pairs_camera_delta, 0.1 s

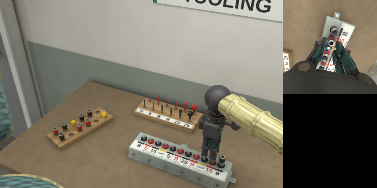R 252 204 1155, 2 83 56, -47 50 -73, 29. Base. Camera 942, -2 -83 -56

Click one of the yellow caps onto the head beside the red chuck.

position x=-20 y=-27 z=+0 rotation rx=-0.1 ry=+0.1 rz=-0.1
